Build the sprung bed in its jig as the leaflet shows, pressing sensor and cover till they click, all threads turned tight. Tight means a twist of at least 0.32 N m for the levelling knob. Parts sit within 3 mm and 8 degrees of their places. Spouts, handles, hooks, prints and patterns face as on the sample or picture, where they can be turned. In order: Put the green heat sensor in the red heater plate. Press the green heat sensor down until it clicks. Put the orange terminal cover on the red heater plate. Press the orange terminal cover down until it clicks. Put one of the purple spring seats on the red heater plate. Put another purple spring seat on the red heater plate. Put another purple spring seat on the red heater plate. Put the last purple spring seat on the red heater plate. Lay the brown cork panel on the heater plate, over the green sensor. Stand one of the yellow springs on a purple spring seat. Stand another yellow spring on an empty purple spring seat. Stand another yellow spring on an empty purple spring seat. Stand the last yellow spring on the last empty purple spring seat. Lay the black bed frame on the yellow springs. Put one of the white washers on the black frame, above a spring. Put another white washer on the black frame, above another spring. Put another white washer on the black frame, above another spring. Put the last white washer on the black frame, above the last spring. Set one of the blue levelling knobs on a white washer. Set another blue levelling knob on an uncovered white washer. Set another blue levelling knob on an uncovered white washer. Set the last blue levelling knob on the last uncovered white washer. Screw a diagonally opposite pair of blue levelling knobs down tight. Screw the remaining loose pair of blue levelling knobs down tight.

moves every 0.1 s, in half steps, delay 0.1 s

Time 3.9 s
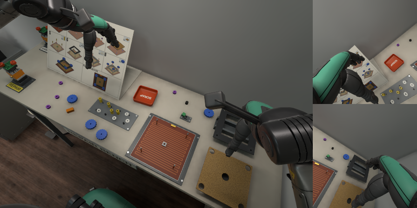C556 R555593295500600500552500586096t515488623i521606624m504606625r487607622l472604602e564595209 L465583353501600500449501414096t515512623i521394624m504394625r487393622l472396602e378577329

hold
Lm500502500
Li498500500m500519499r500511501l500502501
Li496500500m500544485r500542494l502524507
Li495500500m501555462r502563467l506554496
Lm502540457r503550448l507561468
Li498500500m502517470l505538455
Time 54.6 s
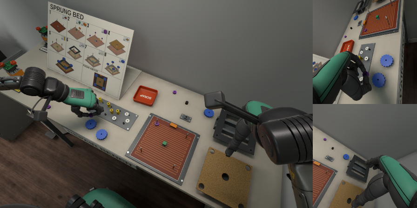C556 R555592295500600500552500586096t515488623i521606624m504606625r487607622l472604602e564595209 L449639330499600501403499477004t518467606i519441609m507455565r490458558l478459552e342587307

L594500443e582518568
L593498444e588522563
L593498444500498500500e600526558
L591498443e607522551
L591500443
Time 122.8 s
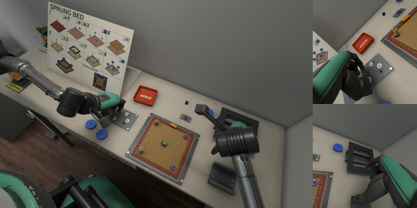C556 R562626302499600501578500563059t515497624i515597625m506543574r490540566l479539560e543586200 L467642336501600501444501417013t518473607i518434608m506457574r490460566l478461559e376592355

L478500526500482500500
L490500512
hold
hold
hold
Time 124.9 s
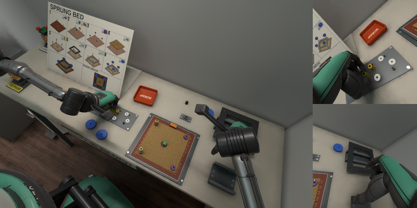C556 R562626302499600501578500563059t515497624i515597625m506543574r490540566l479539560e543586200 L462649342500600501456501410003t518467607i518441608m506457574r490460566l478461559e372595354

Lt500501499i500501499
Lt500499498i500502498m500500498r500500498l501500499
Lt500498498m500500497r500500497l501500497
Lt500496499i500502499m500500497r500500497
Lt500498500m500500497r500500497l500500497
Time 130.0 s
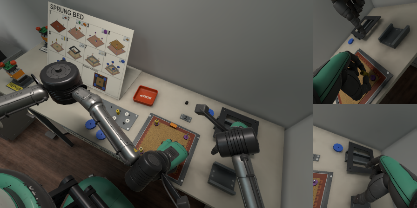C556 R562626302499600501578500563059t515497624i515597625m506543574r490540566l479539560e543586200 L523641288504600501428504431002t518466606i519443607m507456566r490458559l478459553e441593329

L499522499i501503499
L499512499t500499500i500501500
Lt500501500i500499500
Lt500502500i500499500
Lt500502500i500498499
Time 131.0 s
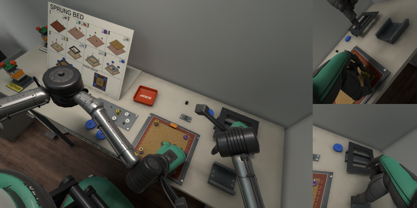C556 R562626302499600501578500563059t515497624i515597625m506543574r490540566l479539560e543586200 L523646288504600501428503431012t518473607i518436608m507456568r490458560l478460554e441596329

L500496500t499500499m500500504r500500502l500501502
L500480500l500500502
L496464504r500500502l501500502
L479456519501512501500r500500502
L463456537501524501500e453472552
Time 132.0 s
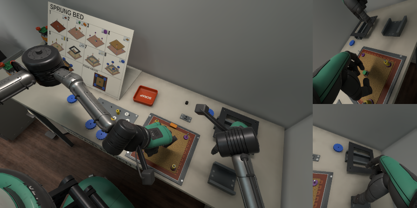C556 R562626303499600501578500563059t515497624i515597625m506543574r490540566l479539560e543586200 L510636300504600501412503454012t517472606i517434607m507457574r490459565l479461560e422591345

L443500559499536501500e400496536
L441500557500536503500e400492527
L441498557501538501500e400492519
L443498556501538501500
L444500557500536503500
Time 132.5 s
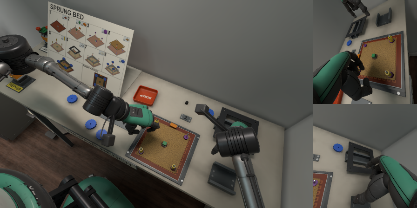C556 R562626303499600501578500563059t515497624i515597625m506543574r490540566l479539560e543586200 L495636316502600500401502486012t517472606i517434607m507457574r490460566l479461560e395590355

L444500557500538503500
L441500557500538500500
L441500557500538500500
L443502556501538501500
L446510553501536501500
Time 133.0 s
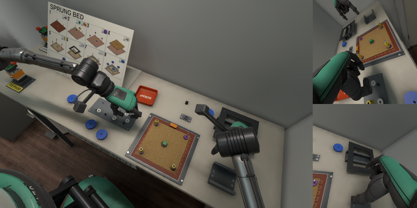C556 R562626302499600501578500563059t515497624i515597625m506543574r490540566l479539560e543586200 L480636331502600500402502520012t517472606i517434607m507457574r490460566l479461560e373590354

L451520548501532501500
L468528533501522501500
L484530518501512501500
L493520507
hold
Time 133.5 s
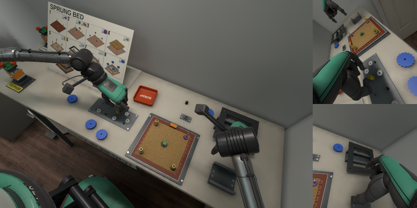C556 R562626302499600501578500563059t515497624i515597625m506543574r490540566l479539560e543586200 L469641341501600501410501543012t517472606i517434607m507457574r490460566l479461560e365592352

hold
hold
L503508500499502501500
L506516500e508498503
L503524500
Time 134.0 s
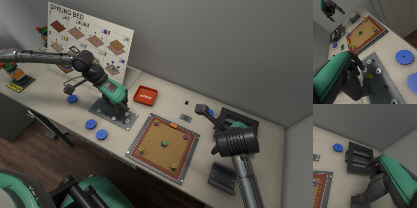C556 R562626302499600501578500563059t515497624i515597625m506543574r490540566l479539560e543586200 L469644342500600500410500544012t517472606i517434607m507457574r490460566l479461560e365593352

L500524500
L500522500
L500514500
L500508500
hold
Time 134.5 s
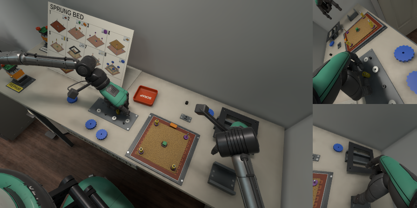C556 R562626302499600501578500563059t515497624i515597625m506543574r490540566l479539560e543586200 L470649342500600500410500544012t517472606i517434607m507457574r490460566l479461560e366594352

hold
Lt500498500i500502500
Lt500495500i500505500
hold
Li500505500
Li500505500
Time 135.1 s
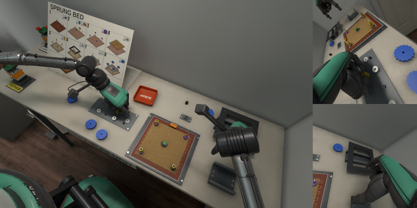C556 R562626302499600501578500563059t515497624i515597625m506543574r490540566l479539560e543586200 L470649342500600500410500544006t517468606i518438608m507457574r490460566l479461560e366594352

Lt500499500i500505500
Lt500498500i500505500
Lt500501500i500501500
Lt501499499i501502498m500500499r500500499l500500499
Lt501498499m500500497r500500497l500500497
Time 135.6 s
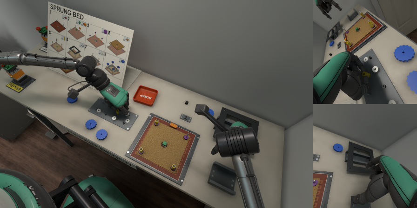C556 R562626302499600501578500563059t515497624i515597625m506543574r490540566l479539560e543586200 L470649342500600500410500544003t517468606i518443608m507457574r490460566l479461560e366594352

Lt501496499i501503499
Lm500500497r500500497l501500497
Li500503499m500500497r500500497l501500498
Lt500497499m500500497l500499498
Lm500500497r500499498l500499498
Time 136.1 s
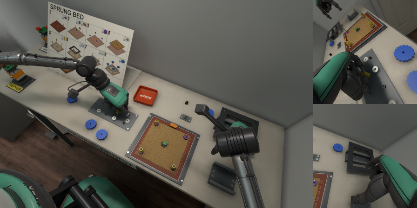C556 R562626302499600501578500563059t515497624i515597625m506543574r490540566l479539560e543586200 L470649342500600500410500544001t518466606i519443608m507456569r490460561l479461556e366594352

L501496499
L503480497
L510466493r499499499
L542468480
L576480465
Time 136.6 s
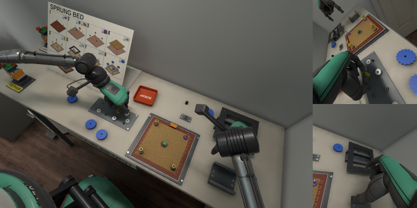C556 R562626302499600501578500563059t515497624i515597625m506543574r490540566l479539560e543586200 L472645341500600500410500543001t517466606i519443608m507456567r490459559l479460554e367593352

L598486456e596498515
L604486453e603494508
L602486452e605494501
L600486451500500497500e602496493
L601488453e603496484
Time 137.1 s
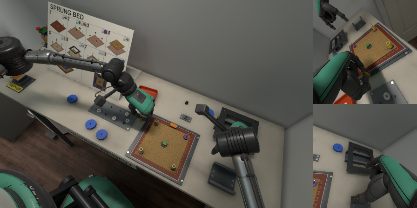C556 R562626302499600501578500563059t515497624i515597625m506543574r490540566l479539560e543586200 L497641329500600500410500544001t517466606i519443608m507456567r490459559l479460554e391592355

L604486453e604494474
L604488453e603496467
L604486456e601494459
L602488466500500497500e597496451
L596488477502500496500e587496447
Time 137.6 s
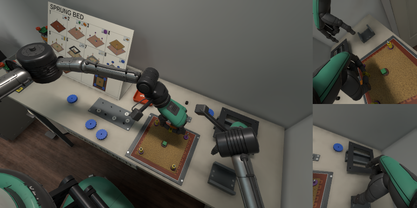C556 R562626302499600501578500563059t515497624i515597625m506543574r490540566l479539560e543587200 L525637316500600500410500544001t517466606i519443608m507456567r490459559l479460554e419591347

L571494494
L545496507
L521498511
hold
hold
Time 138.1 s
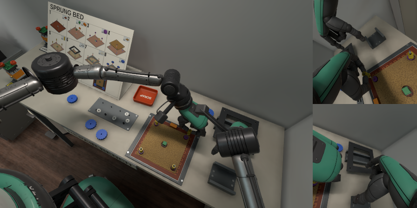C556 R562626302499600501578500563059t515497624i515597625m506543574r490540566l479539560e543586200 L538636316501600500410501544001t517466606i519443608m507456567r490459559l479460554e434591337

L499500501
hold
L500502503499500499500
L498504504
L498506504
L500508500
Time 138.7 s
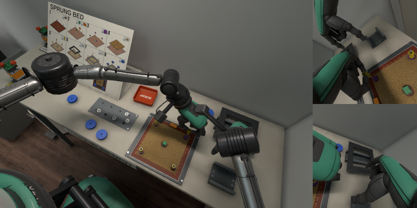C556 R562626302499600501578500563059t515497624i515597625m506543574r490540566l479539560e543586200 L538637316502600500410502544001t517466606i519443608m507456567r490459559l479460554e434591337

L500508500
L499508499
hold
hold
hold
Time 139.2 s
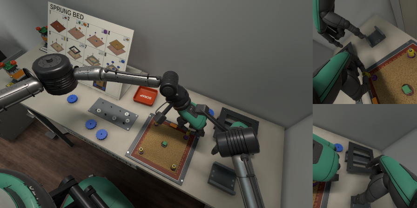C556 R562626302499600501578500563059t515497624i515597625m506543574r490540566l479539560e543586200 L538639316502600500410502544001t517466606i519443608m507456567r490459559l479460554e433592337

L500514500
L500530500
L500538500
L500532500t500498499
L500518500t500499500i500501500
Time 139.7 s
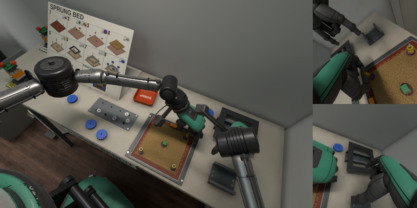C556 R562626302499600501578500563059t515497624i515597625m506543574r490540566l479539560e543586200 L538644316502600500410502544001t517466606i519443608m507456567r490459559l479460554e433595337

L500506500t500501500i500499500
Lt500502500i500499500
Lt500502500i500498500
Lt500503500i500497499
Lt500505500i499493500m500500501r500500501l500500501
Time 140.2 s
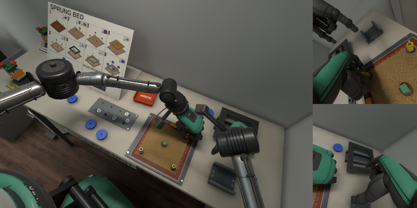C556 R562626302499600501578500563059t515497624i515597625m506543574r490540566l479539560e543586200 L538646316502600500410502544004t517468606i518441608m507456567r490459559l479460554e434596337

Lt500504500m500500504r500500502l500501502
Lt500502500m500500505r500500503l500501504
Lm500500505r500499503
R503500500t500502500i500497500 L500496500r500500503l501501502
R513502502503502506500t500505501i500494501 L500486500500498500500m499500502l501500502
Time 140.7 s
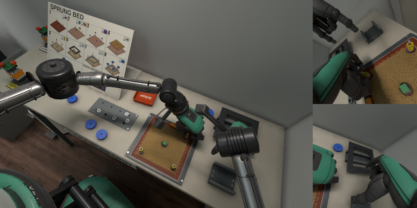C556 R562626302499600501578500563059t515497624i515597625m506543574r490540566l479539560e543586200 L538646316502600500410502544012t517472606i517435608m507457572r490459562l478461558e434596337

R525506504504504513500t500516501i500484501m500500498r500500498l500500498 L503474503497494500500t500502500i500497499r500500502
R545510505505506520500t500502500i500497500m499500500r500499500l501500500 L510478507494484503500t499508500i499492499m500500501r500500502
R562514508508506526500t500509500i500491500m500500498r500500498l500500499 L517488512490474504500t498511502i498487501r500501501e509484495
R572518510512510530500t500492499i500509499m500500501r500500501l500500501 L521496514488468505500t497515510i498484510r500501501
R576520509513512532500 L522496515487466504500t498515515i498483518
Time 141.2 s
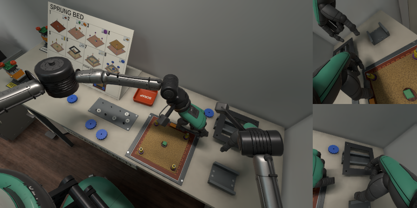C556 R570628304485599505580509560044t515506625i515587626m506543573r490540565l479539559e543587202 L540642318501600495406503534023t516480607i517427608m506457574r490459566l479461560e434594336

R577520510511512533500 L521498514487466504500t500516514i500485514
R576520509511514533500 L521496516487466501500t503511508i500492506
R573518508512516530500 L521496516487466501500t502506503
R568518505510514526500 L519496515487466501500
R551514505509512519500 L519496515487466498500t499501500
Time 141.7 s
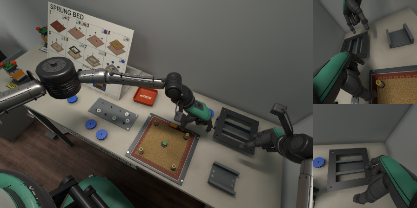C556 R590633307458589518581528552055t515499625i515594625m506543574r490540566l478539560e543591214 L546641321501599483400502503054t517500624i515406625m506457574r490460566l479461560e437593334

R534508504505510512500 L518496516487466498500t498500500
R517502501503506506500 L518496516487464498500
L519496515489464497500t499500500e504490496
L518498513487466495500e506490497
L518496513487466495500
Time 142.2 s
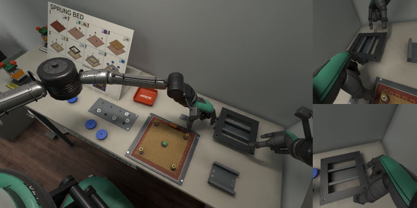C556 R597635308450583525580534549055t515499625i515594625m506543574r490540566l478539560e542592223 L551641325510596473404502471054t515501624i515406626m506457574r490460566l479461560e439592333

L518496513489466494500
R500500500 L518498513489466494500
L518498513488466492500
L518496513489464491500
L518496513490464490500e505510493
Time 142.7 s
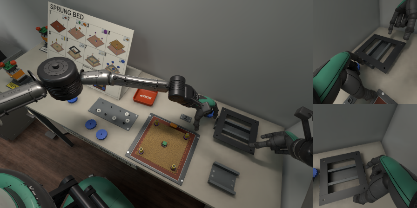C556 R597635308450583525581534548055t515499625i515594625m506543574r490540566l478539560e542592223 L557640329524591467418501442054t515501624i515406626m506457574r490460566l479461560e440591331

L518496513490466490500
L518498513490466490500
L517498512490466490500
L515498510493468490500
L514498509495470491500
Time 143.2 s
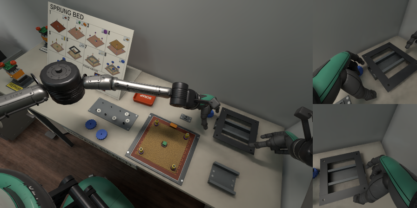C556 R597635308450583525581534548055t515499625i515594625m506543574r490540566l478539560e542592223 L563639332542585470440501420054t515501624i515406626m506457574r490460566l479461560e442592329

L512498508496476493500
L508498503497484494500
L503498503
L500500500499498499500
L500500500
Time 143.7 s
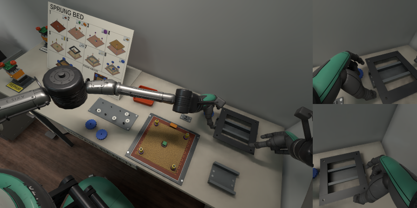C556 R597635308450583525581534548055t515499625i515594625m506543574r490540566l478539560e542592223 L566638334552582475456501410054t515501624i515406626m506457574r490460566l479461560e444593326

hold
R500500500 L501500499
R499510499 L504512499501498501500
R499522499 L507526496
R500530497 L506532497e509524483
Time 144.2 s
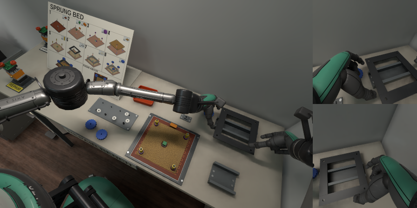C556 R597636308450583525581534548055t515499625i515594625m506543574r490540566l478539560e542592223 L566639334552582476457501410054t515501624i515406626m506457574r490460566l479461560e445593325

R500530500 L504530499e505524487
R494522503 L504522499
R490512504 L507512496
R491506503 L507504493
R491504503 L507500493
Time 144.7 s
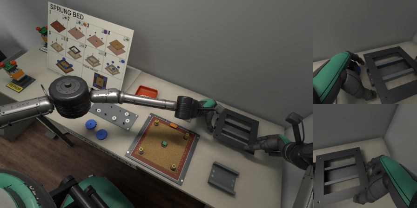C556 R596642308450583525581534548055t515499625i515594625m506543574r490540566l478539560e542595222 L568646334552582476457501410054t515501624i515406626m506457574r490460566l479461560e447598321

R491502503
R493500504
hold
R497498500
hold
